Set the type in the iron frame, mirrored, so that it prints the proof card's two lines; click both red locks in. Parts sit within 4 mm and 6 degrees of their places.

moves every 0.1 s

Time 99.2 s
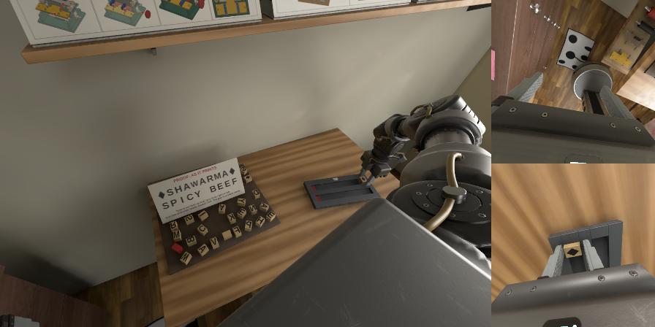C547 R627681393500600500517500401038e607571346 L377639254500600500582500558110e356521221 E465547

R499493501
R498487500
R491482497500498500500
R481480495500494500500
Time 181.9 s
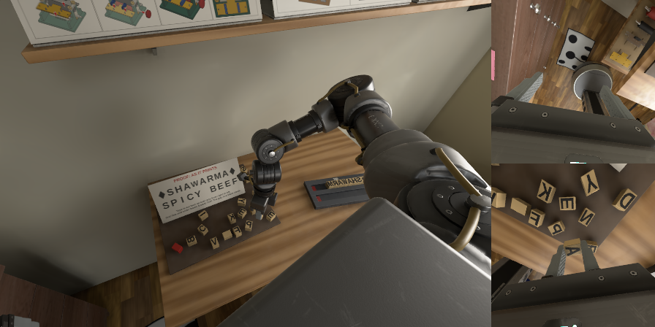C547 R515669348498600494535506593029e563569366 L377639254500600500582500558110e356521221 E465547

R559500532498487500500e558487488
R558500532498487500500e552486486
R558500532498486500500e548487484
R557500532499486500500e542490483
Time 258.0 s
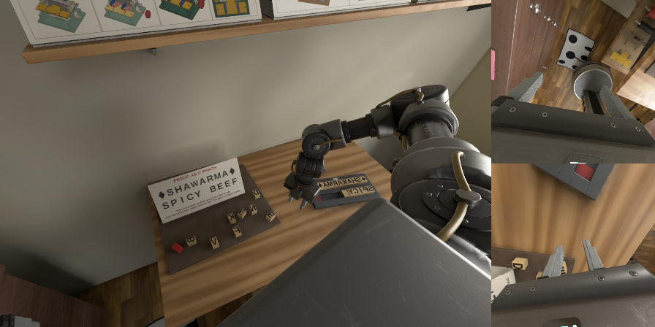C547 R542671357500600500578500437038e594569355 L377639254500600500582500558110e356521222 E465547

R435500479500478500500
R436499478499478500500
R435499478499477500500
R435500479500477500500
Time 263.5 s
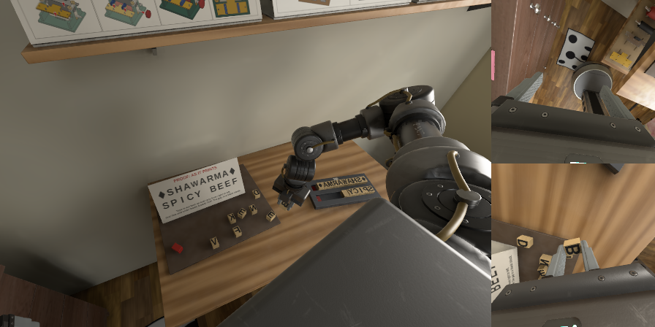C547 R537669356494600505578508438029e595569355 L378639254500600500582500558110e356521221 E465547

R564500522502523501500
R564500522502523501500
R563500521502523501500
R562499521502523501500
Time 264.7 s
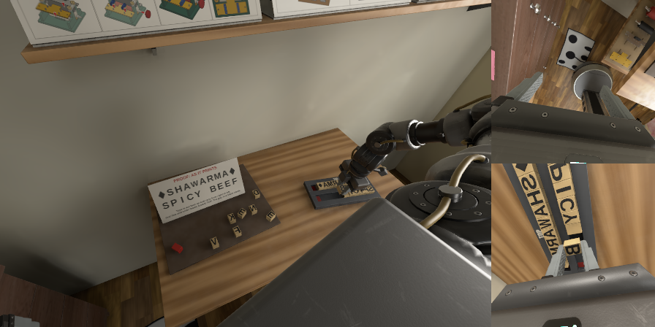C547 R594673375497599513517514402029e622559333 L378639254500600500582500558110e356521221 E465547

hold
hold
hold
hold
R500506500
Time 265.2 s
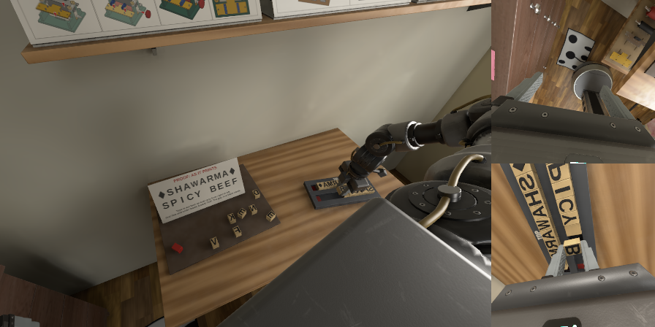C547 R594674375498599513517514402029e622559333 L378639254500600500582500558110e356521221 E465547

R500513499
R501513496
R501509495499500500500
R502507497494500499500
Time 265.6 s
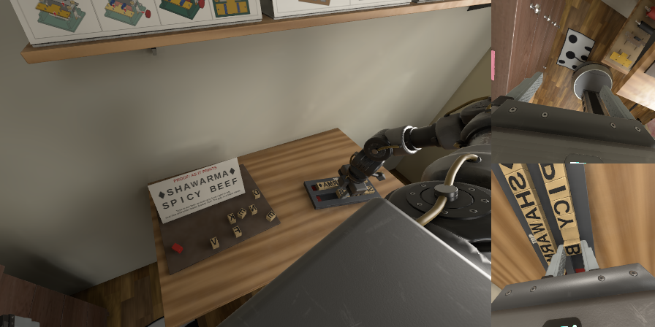C548 R595678374498599513517513402029e621561334 L378639254500600500582500558110e356521221 E465547

R502507501488500498500
R503506501489500498500e484507517
R503504501494500498500
R503501500498500499500
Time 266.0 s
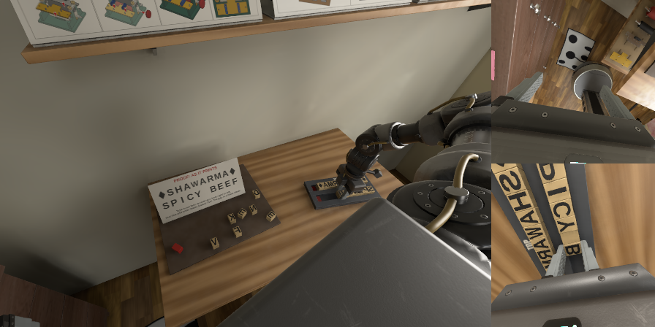C548 R596681375500600501517501401029e616564339 L378639254500600500582500558110e356521221 E465547

hold
R501499500
hold
R501500500500500500510
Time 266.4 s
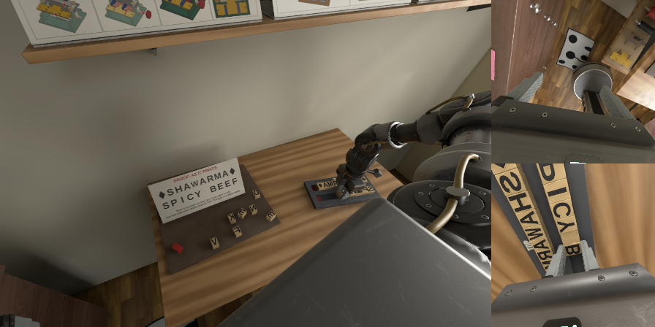C547 R596681375500600500517500401029e615564340 L378639254500600500582500558110e356521222 E465547

R501500500500500500509
R501499500
R499498500
R499498500
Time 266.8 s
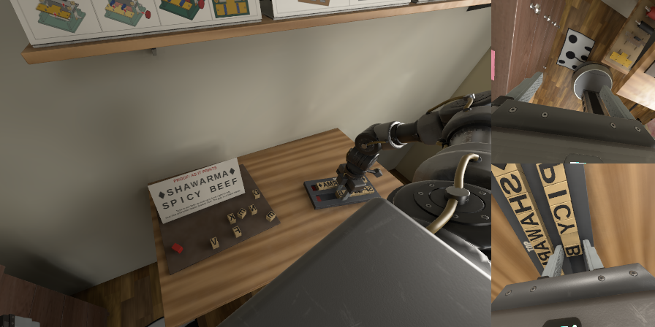C547 R596681375500600500517500401038e615564340 L377639254500600500582500558110e356521222 E465547

R499494500
R499489500500499500500
R494483498500495500500
R487480495500488500500
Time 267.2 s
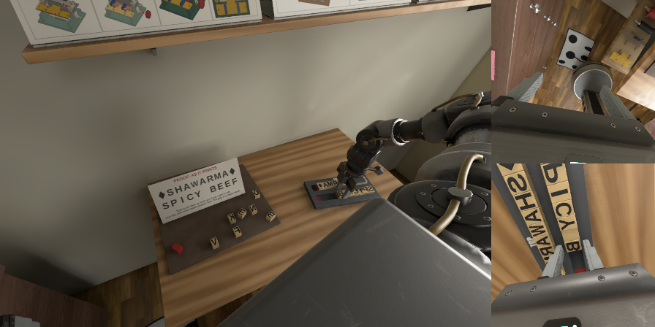C548 R595677375500600500520500402038e617562338 L378639254500600500582500558110e356521221 E465547

R471483490500475500500
R458488486500463500500
R447494484500456500500
R444498482500452500500
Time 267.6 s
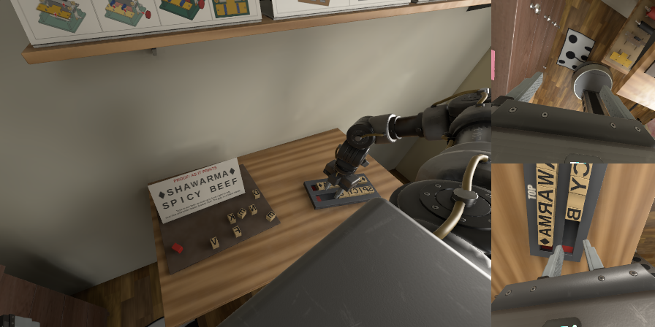C547 R580671370500600500561500421038e616562340 L378639254500600500582500558110e356521222 E465547

R442500481500450500500
R442500481500450500500e469509525
R442500481500450500500e464508527
R442500481500450500500e458508528
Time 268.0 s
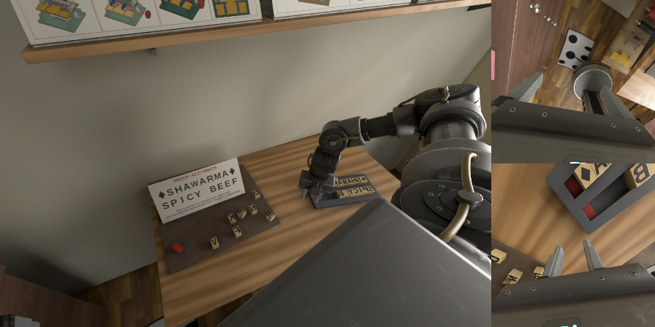C547 R556671362500600500598500480038e603565350 L377639254500600500582500558110e356521222 E465547

R443500481500451500500
R444500481500452500500
R449501483500457500500
R455503485500462500500
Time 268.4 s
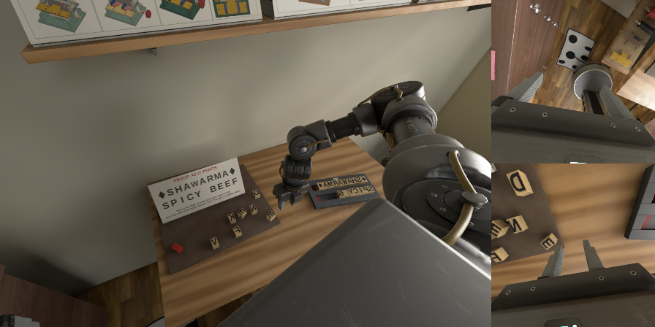C547 R536671355500600500592500540038e585569360 L378639254500600500582500558110e356521221 E465547

R466506488500470500500
R476508492500478500500
R487509496499489501500
R495509499
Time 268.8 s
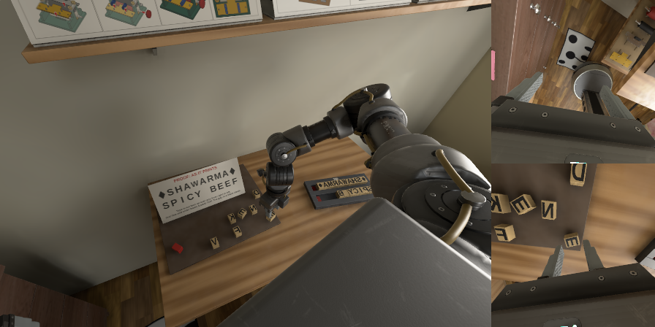C547 R523674351500600500569500572038e573573363 L378639254500600500582500558110e356521222 E465547

R500506500500500500500
hold
hold
hold
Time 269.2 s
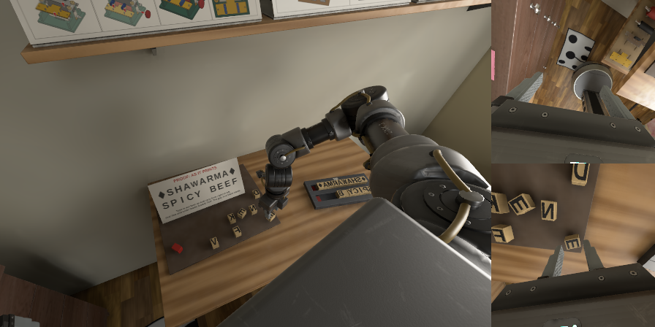C547 R522676351500600500569500573038e573574363 L377639254500600500582500558110e356521221 E465547

hold
hold
hold
hold
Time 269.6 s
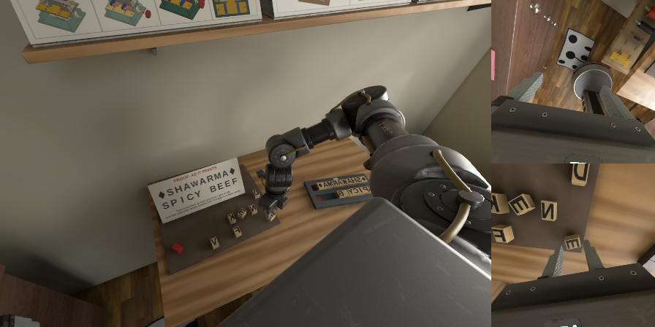C547 R522676351500600500569500572038e573574363 L378639254500600500582500558110e356521221 E465547

R501508499
R501514498
R501515498
R500512500
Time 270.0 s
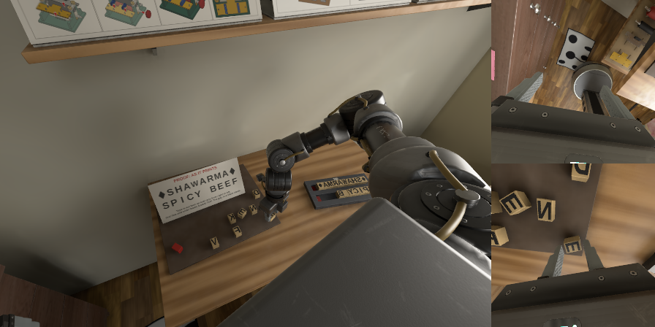C547 R523681351500600500569500572038e572576362 L378639254500600500582500558110e356521221 E465547

R500507500
R500503500500500500483e498499501
R500501500
R500501500
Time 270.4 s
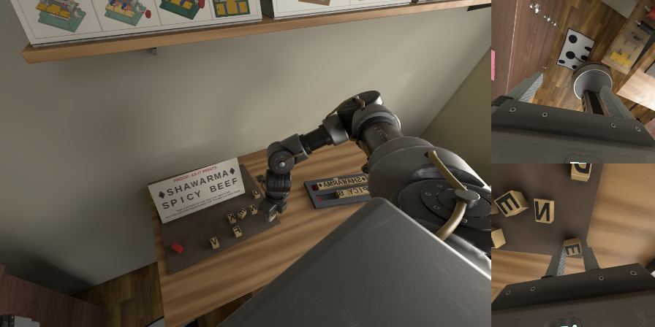C547 R523682351500600500569500572030e571577362 L378639254500600500582500558110e356521222 E465547

R500501500
hold
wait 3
R500495500
R500487500
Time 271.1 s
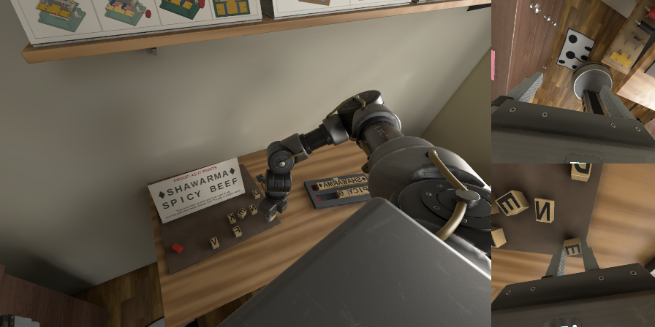C547 R523681351500600500569500572029e571577362 L378639254500600500582500558110e356521221 E465547

R503478501500503501500
R508472502500507501500
R521475507499520501500
R535482512498533501500
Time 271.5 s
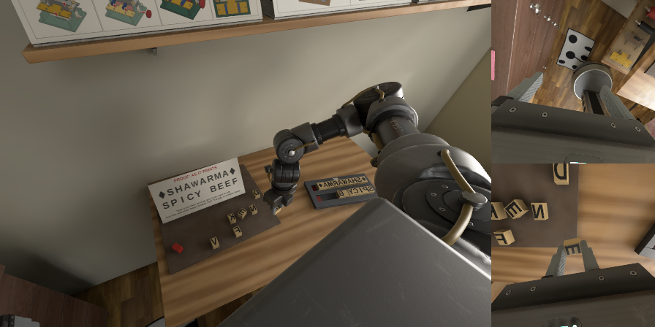C547 R529671353499600499582501558029e579571362 L378639254500600500582500558110e356521222 E465547

R546490517498544502500
R552495518499548503500
R554499519500551503500
R554500518500551503500
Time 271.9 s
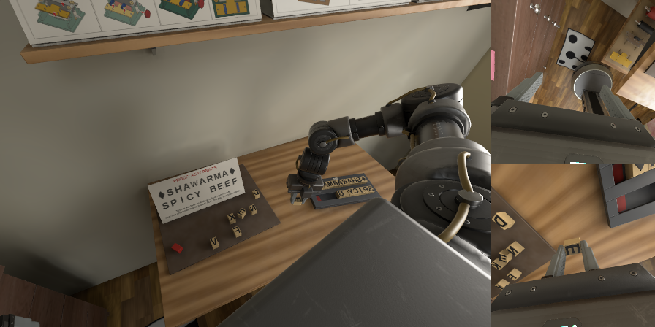C548 R546669359495600500600505502029e600566352 L377639254500600500582500558110e356521221 E465547

R553500519501550503500
R553500519501550503500
R553500519502550503500
R552500519502550502500
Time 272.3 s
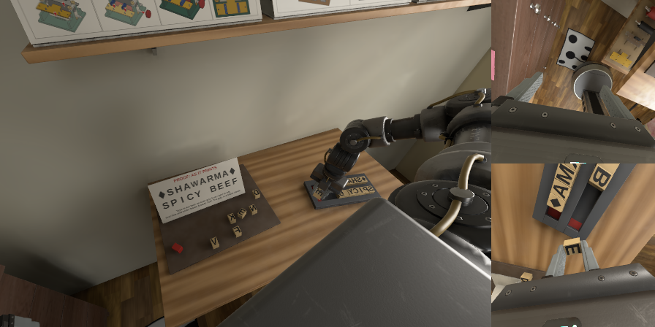C547 R571669368493600507570510429029e616562340 L378639254500600500582500558110e356521221 E465547

R549501517503546502500
R542502515503541501500
R533505512502532500500
R523508509501523500500
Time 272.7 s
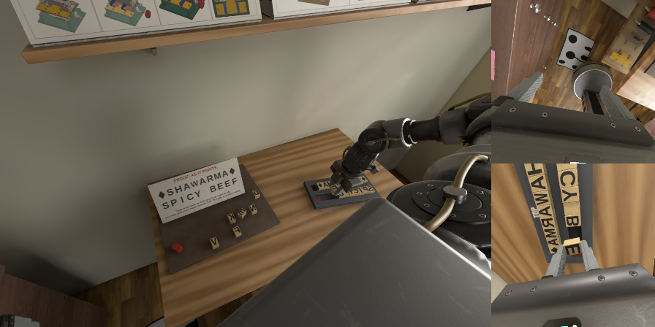C547 R587671374497599513525513404029e621559334 L377639254500600500582500558110e356521222 E465547

R513510505501513500500
R505509501
R501506499
R500502500500500500500
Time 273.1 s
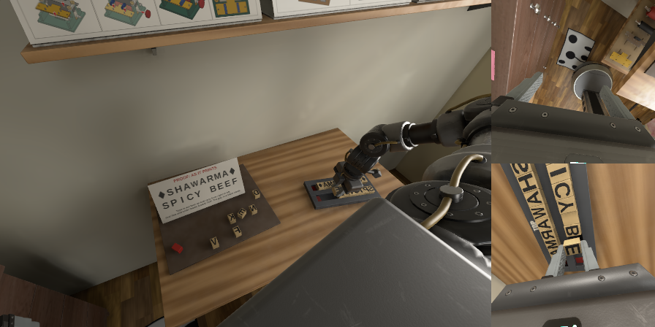C548 R589674374498599514517514402029e621560334 L378639254500600500582500558110e356521221 E465547

hold
hold
hold
R499507500
R500513499
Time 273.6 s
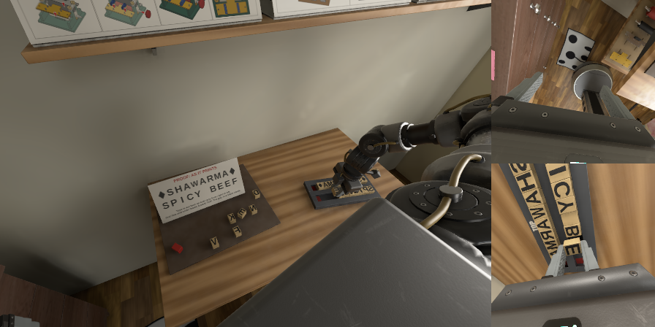C547 R589676375498599514517514402029e621561335 L378639254500600500582500558110e356521222 E465547

R501513496
R502509495499500500500
R502507497494500499500
R502506501488500498500e483505518
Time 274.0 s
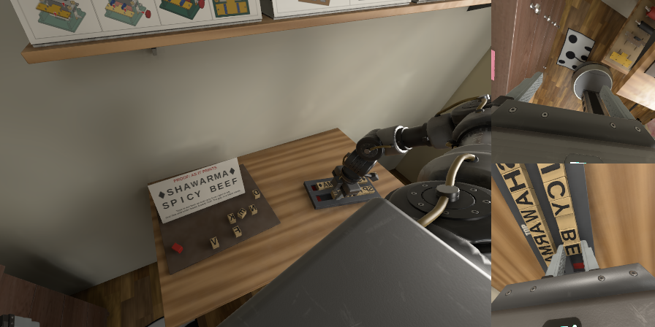C547 R589679374498600509517509402029e619563337 L377639254500600500582500558110e356521222 E465547

R503506501488500498500e482505518
R503504501e490503510
R503502500498500499500e498503501
Re499501501 L501499499
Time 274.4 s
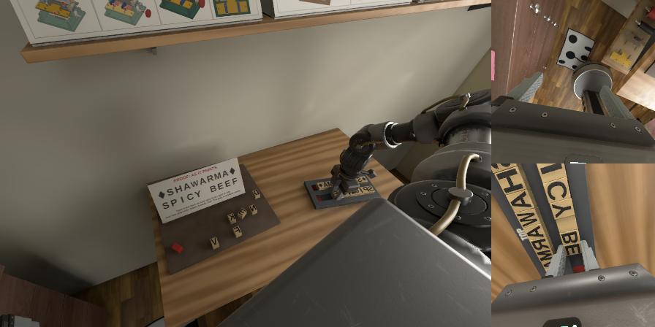C548 R590681374500600500517500401029e614564341 L378639254500600500582500558110e356521221 E465547

hold
L500500500
hold
R501499500500500500510
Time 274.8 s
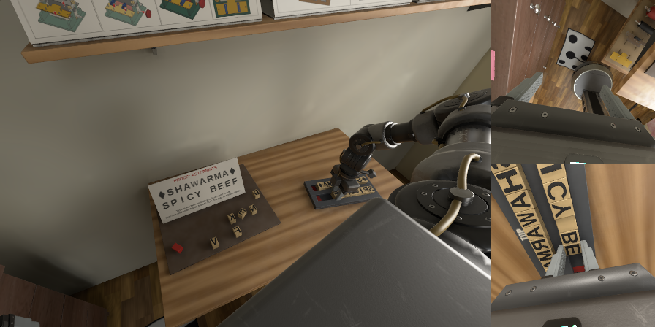C548 R590681374500600500517500401029e614564341 L378639254500600500582500558110e356521221 E465547

R501499500500500500509
R501498500
hold
R499498501
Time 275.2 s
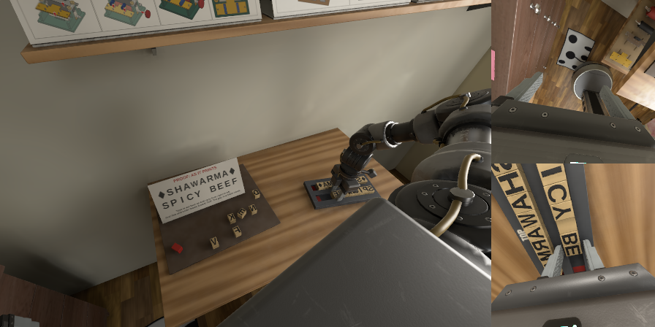C547 R590680374500600500517500401039e614564341 L377639254500600500582500558110e356521221 E465547

R500494500
R499489500500499500500
R494483498500495500500
R484480496500489500500
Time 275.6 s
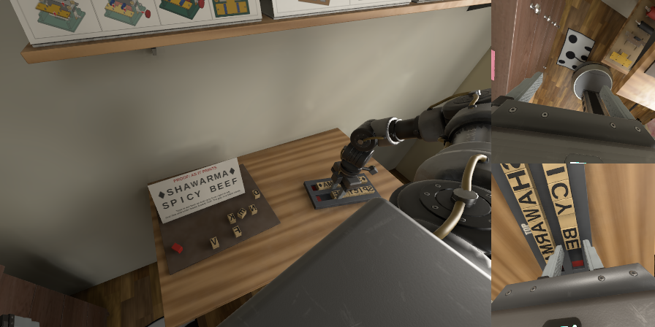C547 R589675374500600500522500402038e615562340 L377639254500600500582500558110e356521221 E465547

R467482493500477500500
R451488490500466500500
R440495488500458500500
R436499487500454500500
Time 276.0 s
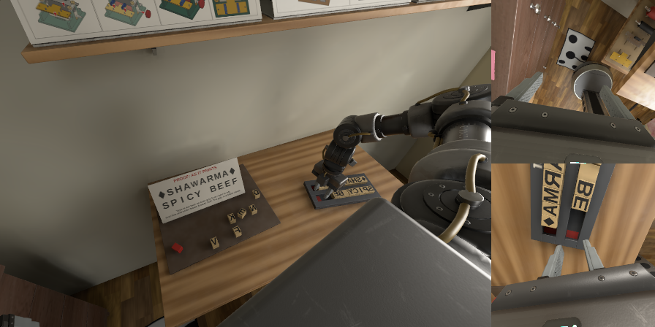C547 R569671370500600500565500424038e611563344 L378639254500600500582500558110e356521222 E465547

R435500486500453500500
R435500486500453500500e458508529
R436500486500454500500e452507529
R435500486500454500500
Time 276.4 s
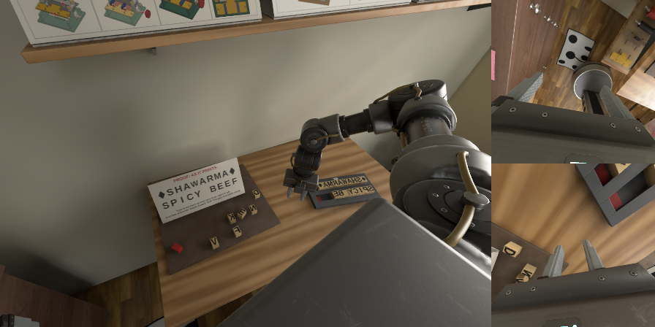C547 R546671365500600500596500473038e595566355 L377639254500600500582500558110e356521221 E465547

R435500485500454500500
R435499486500454500500
R435499486500453500500
R437500486500455500500e436504514
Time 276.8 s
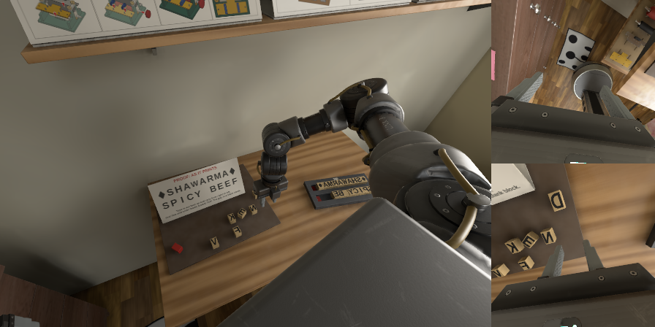C547 R516671358500600500589500545038e571570364 L378639254500600500582500558110e356521221 E465547

R443501487500459500500e439502509
R449502488500463501500e446501505
R461505492500472501500
R472508494500480500500
